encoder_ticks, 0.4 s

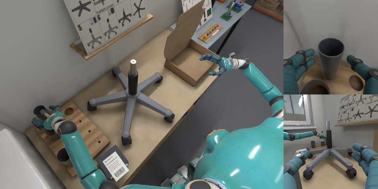R joints 18 57 14 107 141 -54 20, 470 -259 273, 40 91 9, 92 -40 0, 95, tips 0 -57 146, 12 55 147, -12 55 147. L joints 56 61 -18 64 30 -42 127, 735 579 159, 82 34 -46, 38 -93 0, 70, tips 0 44 146, 12 -43 147, -12 -42 147. Torso joints 437. Base. Camera 205 408 943, 39 -33 -86, -57 -82 6
2248,2691,2202,3269,3654,1428,2274,95,0,-57,146,12,55,147,-12,55,147,2684,2743,1845,2775,2386,1575,3489,70,0,44,146,12,-43,147,-12,-42,147,437,0,0,2048

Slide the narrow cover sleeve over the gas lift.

2248,2691,2202,3268,3654,1428,2274,95,0,-57,146,12,55,147,-12,55,147,2719,2719,1832,2703,2392,1608,3456,56,0,38,146,12,-35,147,-12,-34,147,437,0,0,2048
